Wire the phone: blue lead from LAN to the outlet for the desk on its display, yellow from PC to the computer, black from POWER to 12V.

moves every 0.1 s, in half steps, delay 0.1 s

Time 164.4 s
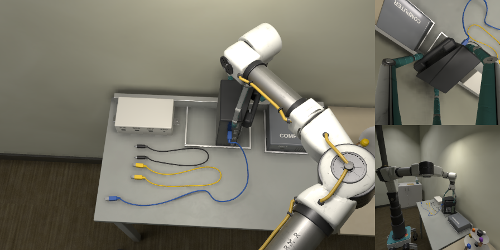C566 R543763388500600501400500493131t500449700i579541699m433535700e571670301

R497496496t498506499i445488503
Rt498505500i447488503m551491498
R497496496t498503501i450489504m549493499
Rt498502500i452490504m547494499
R496496498t498502500i453490504m546494499
Rt498507499i447487503m553489497
Rt498508499i445486503m554488497
R498490499499500502500t498508499m553489497
R499490497t498507500
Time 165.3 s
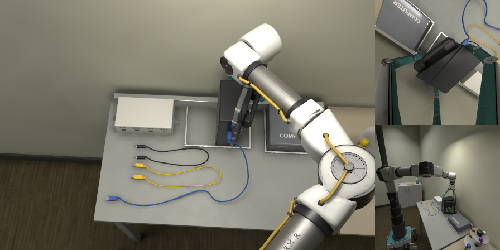C566 R543763388499600502400500493131t500449699i580541699m433535700e571670301

Rt498507500i445487503
Rt498507500
Rt498507500i444487503
R497490496t498506500
Rt498506500i444488503
Rt498506500
Rt498507500
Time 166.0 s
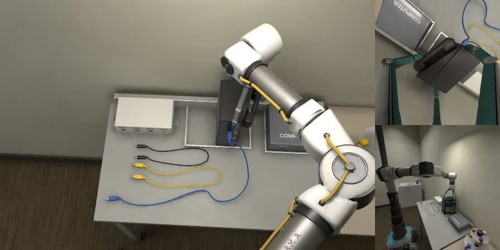C566 R543763388499600502400499493131t500449700i579541699m433535700e572670301

Rt498507500
Rt498506499
Rt498506499
Rt498506499i445487503
Rt498506500
R497496496500500500500t499504500i467492505m532492501
Rt500501500i494499502m505499501
Rt500499500i500501500m499501500
Rt500498500i501501500m499501500
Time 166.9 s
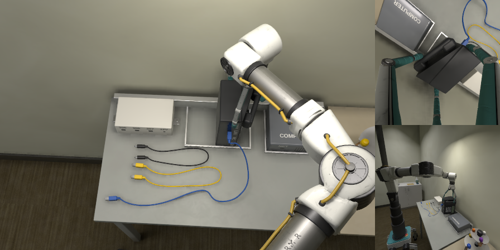C566 R543763388500600502400500493133t500449700i581542699m432536700e572670301

Rt500497500i501501500m499501500
Rt500497500i501501501m498501500
Rt500490500i503504501m494505500
Rt500480500i502505501m490508500
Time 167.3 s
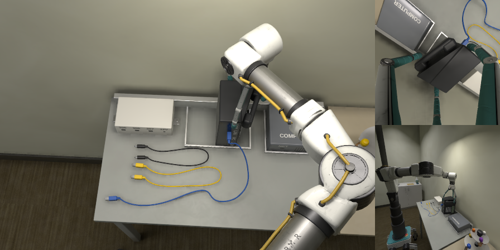C566 R543762388499600502400499493140t500445700i584544699m429537700e572670301

Rt500471500i500503501m488509500
Rt500472499m493506499
Rt500479499i498500500
hold
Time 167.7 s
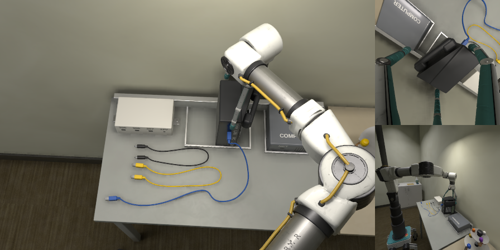C566 R543762388499600501400499493175t500411699i585548700m417547700e572670301

hold
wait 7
R496498498501500498500
hold
hold
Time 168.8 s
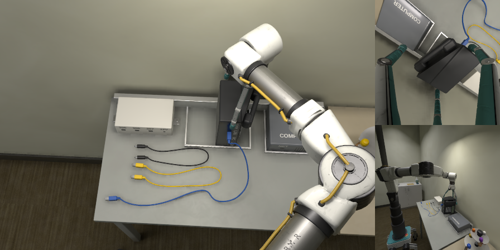C566 R543763388499600502400500493175t500404699i584548699m417548699e572670301

hold
R509506495501508512500
R520514492500516524500
R531520486501522536500
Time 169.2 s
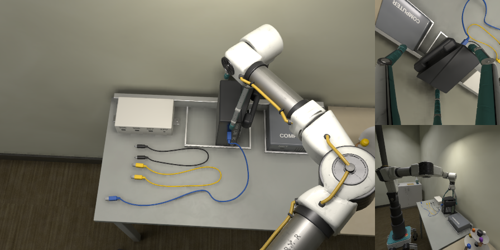C566 R543763388497600502400497495175t500404699i584548699m417548699e572671301

R537520482501524540500
R537518482500524542500
R533514482500522538500
R521510488500516527500
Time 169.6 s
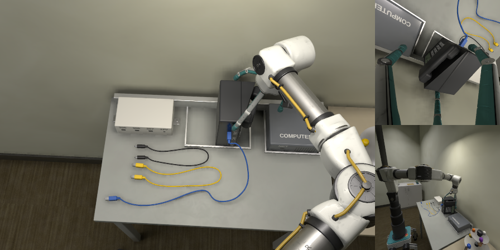C566 R548767386475597503404475508175t500404699i584548699m417548699e579676294

hold
hold
R497496496
hold
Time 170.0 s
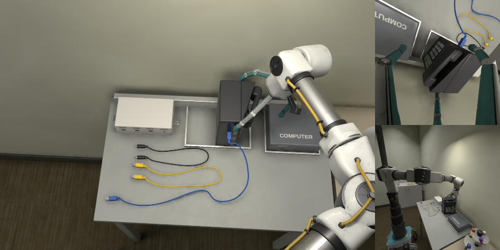C566 R550768385467594505407466513175t500404699i584548699m417548699e582680291

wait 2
Rt500504500i497499500m503498500
Rt500509500i492496500m508496500
Rt500513500i489494500m511494500
Rt500513500i490494500m511494500
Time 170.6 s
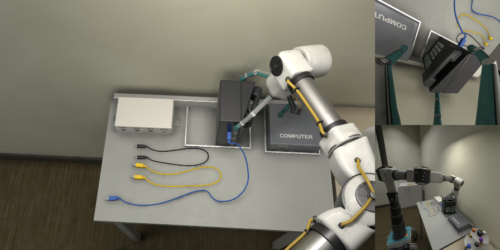C566 R550768385467594505407466513170t500409699i580546699m421545699e582680291

Rt500513500i501501501m510494500
Rt500503500i496498501m502499500
Rt500510502i479489504m517491503
Rt500527502i454474503m539478502
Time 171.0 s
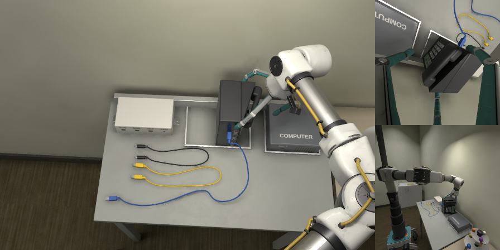C566 R550768385467594505407466513152t500424699i579545699m430540699e582680291

Rt500546499i431462498m563465496
Rt500541496i426463494m570466492
Rt500477498i484503500m509507499
Rt500460499i482509499m509513498
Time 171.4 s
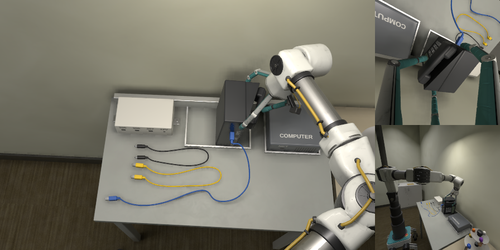C566 R549766385466594505407466513112t500466700i576527700m431524700e582679291

Rt500462498i480509499m510514498
Rt500491499i478500501m513504500
Rt500501501i475497502m516502501
Rt500504501i472496502m518500502
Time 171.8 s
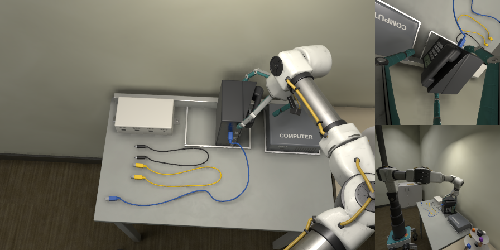C566 R550768385467594505407466513148t500425698i575540696m428538697e582680291

Ri470495503m520499503
Ri468493503m522498503
Ri465492503m525497503
R493494501t500502500i480495504m515498503
R479492501500502496500t500517501i469485505m528487504e493490510
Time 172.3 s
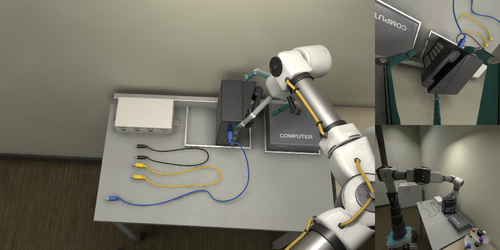C566 R550768384467594505407467513145t500429699i574541696m428539697e582680291

R465490503500502491500t500535499i448472502m550474501
R449486504501500485500t500549493i425460492m572461491
R438484504500500478500t500484500i484498502m513499501
R428484503500500473500t500465501i483505501m515509500
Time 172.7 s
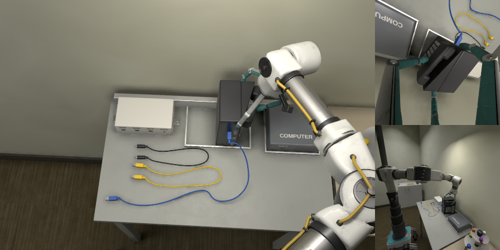C566 R545766385472596505405472513112t500466698i574524698m429524699e581677292

R412484504499500469500t500464500i481508501m517513500e460468541
R401488503499500464500t500491499i477504502m520508501e447462550
R395492505498500462500t500500501i474500503m521502502
R395500505499500460500t500504501i469499503m523501502
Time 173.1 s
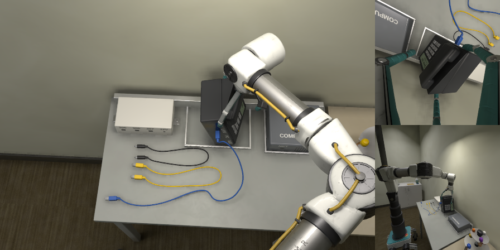C566 R533764386489599505402488514143t500429699i576535696m430537697e575672298

R397508506499500460500i466498503m525499502
R399516507499500460500i462497503m527497503e401482572
R404522507498500462500i458496503m529494503
R411528506498500462500i454494503m531492503
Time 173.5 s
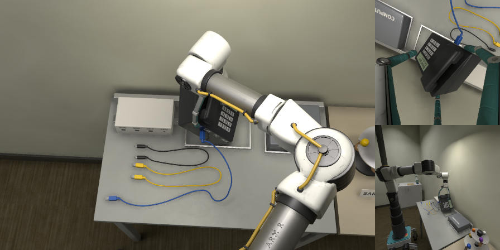C566 R517764386510599504401510513144t500432700i576540696m430541697e562667309

R426528507499500466500i452491503m534490503
R454522504499500475500i449488502m536489503
Ri447485502m539488503
Ri444482501m542487503
